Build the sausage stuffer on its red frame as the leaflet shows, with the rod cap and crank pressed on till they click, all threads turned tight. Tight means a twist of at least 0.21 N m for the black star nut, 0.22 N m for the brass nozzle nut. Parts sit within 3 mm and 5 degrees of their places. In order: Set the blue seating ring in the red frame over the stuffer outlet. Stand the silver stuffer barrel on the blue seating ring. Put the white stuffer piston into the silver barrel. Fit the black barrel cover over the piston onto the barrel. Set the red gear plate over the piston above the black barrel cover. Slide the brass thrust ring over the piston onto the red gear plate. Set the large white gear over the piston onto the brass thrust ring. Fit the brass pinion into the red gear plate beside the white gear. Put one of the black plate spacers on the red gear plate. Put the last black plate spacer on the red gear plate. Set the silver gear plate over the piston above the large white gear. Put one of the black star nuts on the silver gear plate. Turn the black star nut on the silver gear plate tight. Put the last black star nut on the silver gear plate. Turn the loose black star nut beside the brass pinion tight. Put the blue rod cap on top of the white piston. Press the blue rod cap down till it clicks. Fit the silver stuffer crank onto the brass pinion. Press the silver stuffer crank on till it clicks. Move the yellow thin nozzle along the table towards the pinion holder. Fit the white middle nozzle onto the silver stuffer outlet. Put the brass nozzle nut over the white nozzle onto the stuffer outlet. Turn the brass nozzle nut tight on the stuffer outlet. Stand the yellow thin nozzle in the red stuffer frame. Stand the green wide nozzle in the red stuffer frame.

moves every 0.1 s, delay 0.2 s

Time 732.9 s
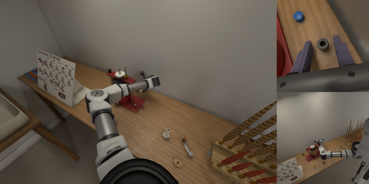C545 R495651416448567553571500570038e458590327

hold
hold
hold
hold
hold
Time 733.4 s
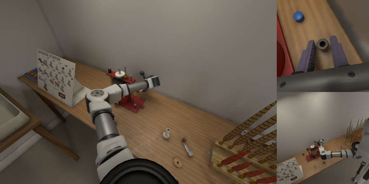C545 R495651416448567553571500570018e458590327

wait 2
R500494500
R501488498
R503483489
R506483478
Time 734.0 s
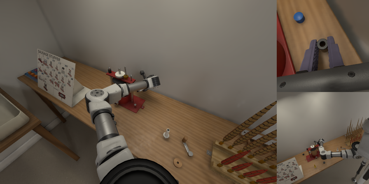C545 R495649415448567553571500570018e458589326

R509485464
R511488456e489484495
R511491459e491478496
R509493467e497483499
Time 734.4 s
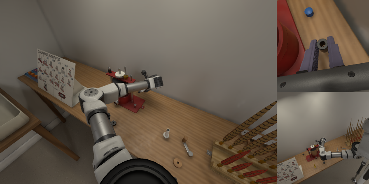C545 R498643404449567554572499570018e454587325

R506496478e498487500
R503499487e499493500
R501498495e501494500
Re500499500
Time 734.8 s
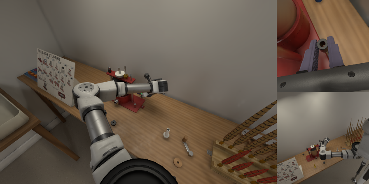C545 R501640392448567553571500570018e452578323

hold
hold
hold
B497494500
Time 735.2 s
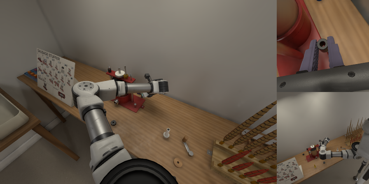C545 R502640391448567553571500570018e452577323

B492485500
B487477500
B486475499
B489480499
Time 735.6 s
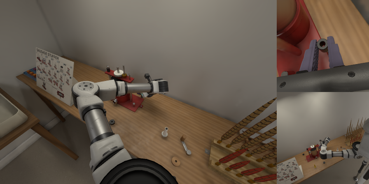C545 R501640391448567553571500570018e452577323

B495490500
hold
hold
hold
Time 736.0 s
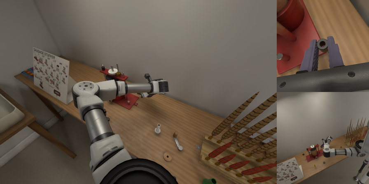C545 R501640391448567553571500570018e452577324

hold
hold
hold
R500495500
R500487500
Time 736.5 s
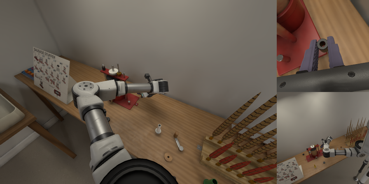C545 R502640391448567553571500570018e452577323

R500475500
R499465500
R498456499e498467495
R497451499500501500500e496457491
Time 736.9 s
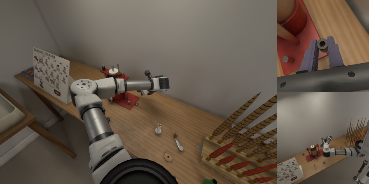C545 R502630391448567553571500570018e451572323

R493449498500503500500e492459486
R489450497499504500500
R483452495499505500500
R480454494500507500500
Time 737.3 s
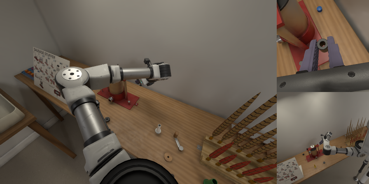C545 R499610391450567555574500568018e448556317

R476456493500509500500e471488468
R472458493500510500500e470493466
R472463493500509500500
R475468493501508500500
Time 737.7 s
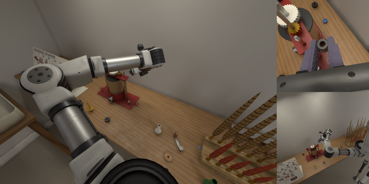C545 R489591388458568560581500558018e436550304

R481478494501507500500
R487487497500505500500
R493497498
R497503499500501500500
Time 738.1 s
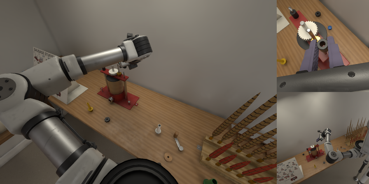C545 R481581386464567564587499550018e430548295

R499504500
hold
R500501500
hold
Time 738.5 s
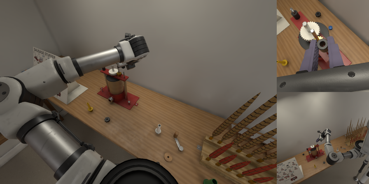C545 R480582385465568565587499549018e428549292

hold
hold
R500505501
R500510502
R500513502
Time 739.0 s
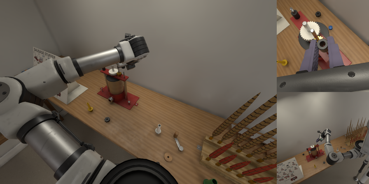C545 R480583385465568565587499549018e428549293

R500514502
R500513501
R500510500
R500507500
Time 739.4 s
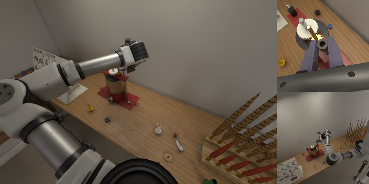C545 R480588386465568565587499549018e428552293

R500505500
R500503500
hold
hold
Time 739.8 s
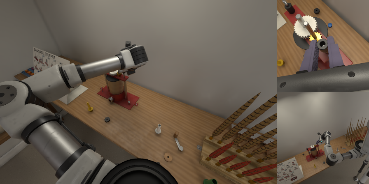C545 R480591386465568565587499549018e427553294

hold
R500506500
R500512500
R501518500
R500520500
R500517500
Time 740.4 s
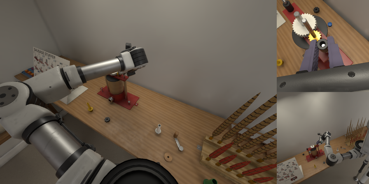C545 R480594386465567565587499549018e427555294

R500511500
hold
hold
R500501500
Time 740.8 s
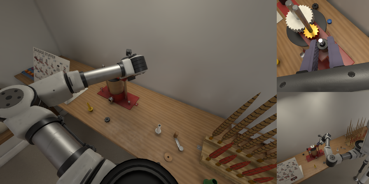C545 R480600386464568565587499549018e427557295

hold
R500501500500500500512
hold
hold
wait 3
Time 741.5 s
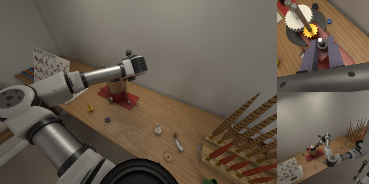C545 R480600386464567565587499549018e427558295

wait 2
R502495496
R505490491
R509484485
R512482481499501501500
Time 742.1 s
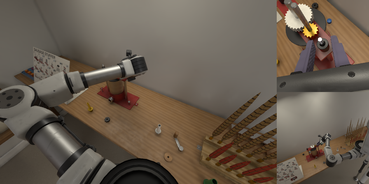C545 R480600385465568565587499549030e427557294

R521489481496504502500
R531500483491508503528
R543510484487514505500
R549515483485517506500
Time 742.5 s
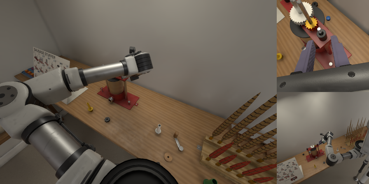C545 R486594378465568564589501546030e428553294

R553517482484519506500
R554517482484520505500
R554517482485520504500
R553517482486521503500
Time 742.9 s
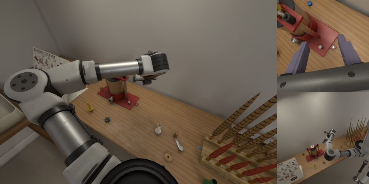C545 R508600370474580555596518520058e439551307

R553517482486522503500
R553516482487522502500
R554516482488522502500
R554516482489523501500
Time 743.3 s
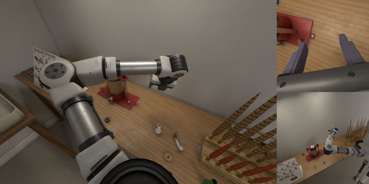C545 R528606363484588545597523490058e448552316

R554516482489523500500
R553516481489523499500
R554515481490523498500
R554515481492524498500
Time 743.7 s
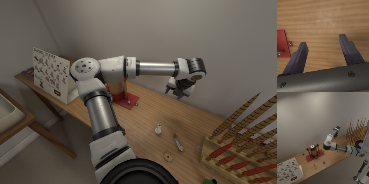C545 R553613355496595532585520452058e466557328

R554515481492524497500e534521515
R553515482493524496500e535523513
R553515482493524495500e535523511
R553515481494524495500e537522509
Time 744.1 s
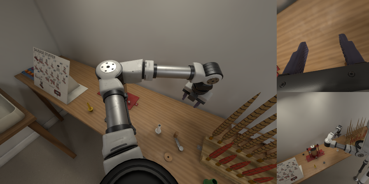C545 R575619347508598519564509424058e481565335

R554514481495524494500
R554514482496524492500
R553514482496524491500
R553514481497524491500
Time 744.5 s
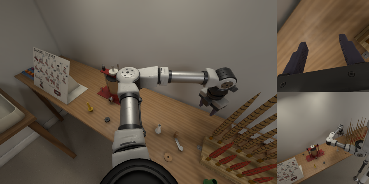C545 R598626339520598505534498406058e497574338

R554514481498524491500
R554514482499523490500
R553513482499523489500
R553513482500522488500
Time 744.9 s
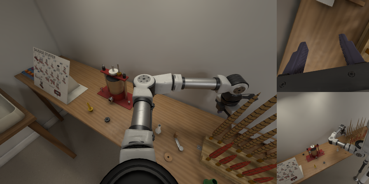C545 R618631332530595494503492400058e509581338

R553513482500522487500
R551513483501521487500
R541512487501517489500
R530512490501511492500
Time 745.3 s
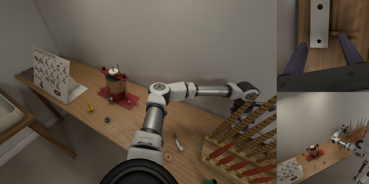C545 R643638323542588479466494406058e529592333

R517510495501506495500
R507508498
R501504501
R500502501500500499500
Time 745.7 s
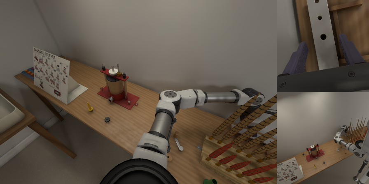C545 R654642319547584474452500412058e535596330

hold
hold
hold
R502504498
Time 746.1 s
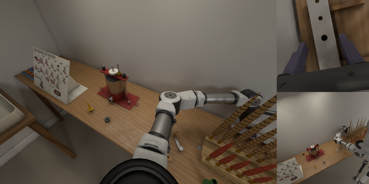C545 R654643319548584474452500413058e535596330

R504508496
R506513494
R507514494
R506512496
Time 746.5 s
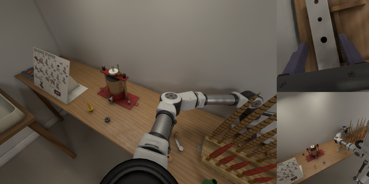C545 R655646318548584474452500412058e536598329

R505507498
R503503499
hold
hold
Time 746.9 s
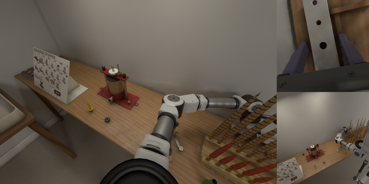C545 R657650316548584474452500413058e538599327

R499500500500500500460
R499500500500500500460
R500500500500500500460
hold
hold
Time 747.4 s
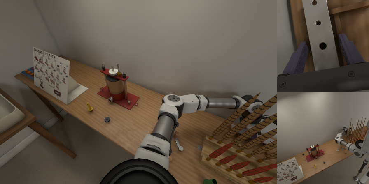C545 R657650316548584474452500412058e538599327

R500500500500500500460
R500500500500500500490
R500500500500500500490
R500500500500500500490
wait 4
R500494500
R499489501
R498486501500500501500
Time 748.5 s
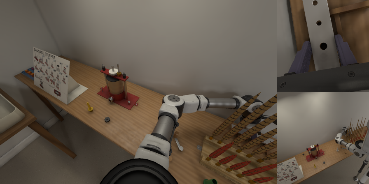C545 R657650316548584474452500412044e538599327

R494486502501501502500
R486483504504502504500
R476477507506503507500
R466469509508504510500e489475509
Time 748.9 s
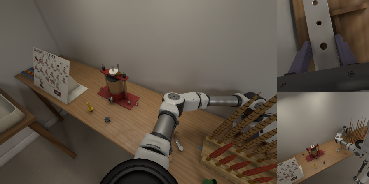C545 R655644317546585474451500413044e537595329

R461464510509505512500e487469509
R458461511509506513500
R457461512509506514500
R458460512508506514500
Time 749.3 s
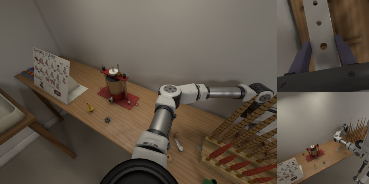C545 R641631321532593483446503416044e531582333

R458461511508505513500
R458461512507504511500
R458461514505503509500
R458461514503501506500
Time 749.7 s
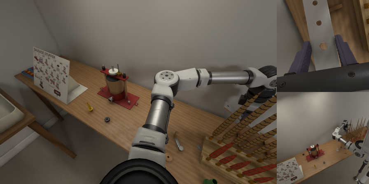C545 R624615326513599493439502421044e524567334

R459461514502499503500
R460462515501497500500
R461463516500496498500
R461463517499494495500
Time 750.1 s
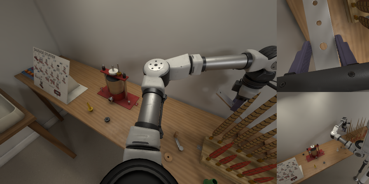C545 R607599332506600497438502421044e511558335

R462463518498493493500
R462464518496492491500
R463465518495491489500
R465467518493490488500
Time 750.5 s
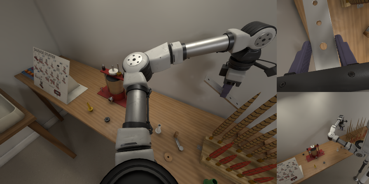C545 R591584339515599496446505416044e493555334

R468469516493490487500
R475475513493492489500
R482481510495494492500
R489489507496496495500
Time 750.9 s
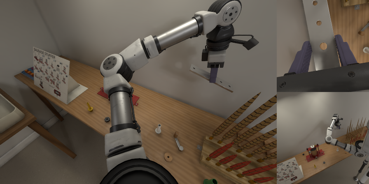C545 R577570346533594490459505409044e477557332

R494494504498498497500
R497497502
hold
hold
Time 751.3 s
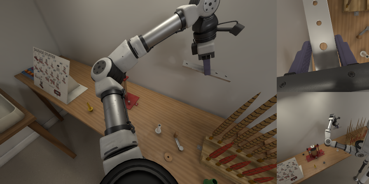C545 R573566349540591488464503407044e474558331

hold
B500501500
B501504500
B502508500
B503512500
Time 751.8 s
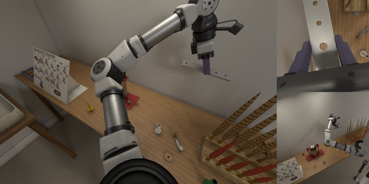C545 R573566349540591488464503407044e474558331

B504517500
B505521500
B506525500
B506528500
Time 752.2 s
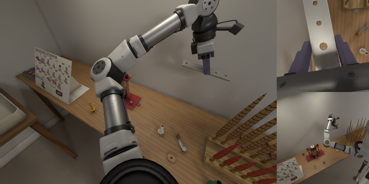C545 R573566349540591488464503407044e472558332

B507531500
B508534500
B509537500
B509540500
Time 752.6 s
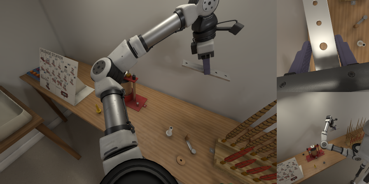C545 R573566349540591488464503407044e472558332

B510542500
B510543501
B510544501
B510545500
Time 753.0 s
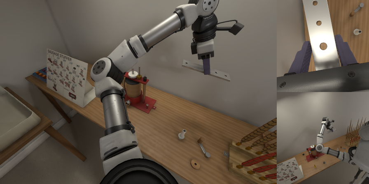C545 R573566349540591488464503407044e471558332

B511546500
B511546500
B511546500
B510545500
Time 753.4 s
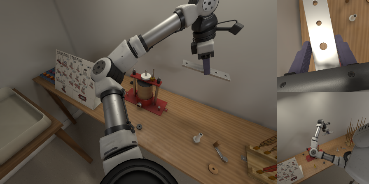C545 R573566349540591488464503407044e471558332

B510543500
B510542500
B510540500
B509538500
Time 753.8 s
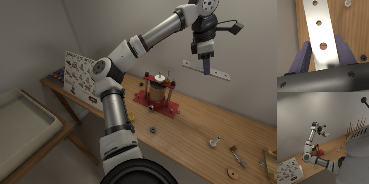C545 R573566349540591488464503407044e472558332

B508535500
B507532500
B506528501
B506525501
